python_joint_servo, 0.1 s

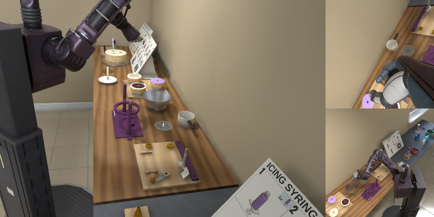R joints 143 19 -135 111 -95 73 45, 554 -126 414, 92 5 -38, -21 -77 -60, 8, tips 13 24 103, 14 53 104, 5 36 61, -8 34 54, -18 33 49. Torso joints 688. Base. Camera -501 -875 707, 77 41 -48, 52 -85 10
arm.servo_j([2.497, 0.324, -2.360, 1.932, -1.666, 1.266, 0.781])
arm.gripper.move(0.008)
arm.move_thumb(0.013, 0.024, 0.103)
arm.move_index(0.014, 0.053, 0.104)
arm.move_middle(0.005, 0.036, 0.061)
arm.move_ring(-0.008, 0.034, 0.054)
arm.move_little(-0.018, 0.033, 0.049)
torso.move(0.688)
base.move(0.000, 0.000, 0.000)

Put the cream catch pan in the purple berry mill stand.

arm.servo_j([2.459, 0.363, -2.348, 1.902, -1.589, 1.233, 0.823])
arm.gripper.move(0.025)
arm.move_thumb(0.012, 0.012, 0.105)
arm.move_index(0.012, 0.065, 0.105)
arm.move_middle(0.005, 0.036, 0.062)
arm.move_ring(-0.008, 0.034, 0.055)
arm.move_little(-0.018, 0.033, 0.050)
